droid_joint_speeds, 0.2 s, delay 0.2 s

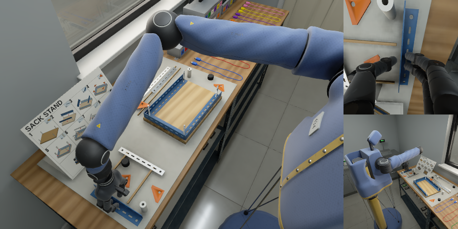R joints 94 -1 -113 87 -68 5 98, 714 193 50, 0 -1 -100, 18 98 -1, 18, tips 0 -21 176, 15 20 177, -15 20 178. Torso joints 795. Base. Camera 369 443 987, 24 -59 -77, -94 -35 -2

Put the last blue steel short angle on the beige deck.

[-0.03, 0.00, 0.01, -0.02, -0.01, -0.03, -0.02, 0.96, 0.000, 0.013, 0.000, 0.000, -0.005, 0.000, 0.000, -0.013, 0.000, 0.011, 0.000, 0.000, 0.00]
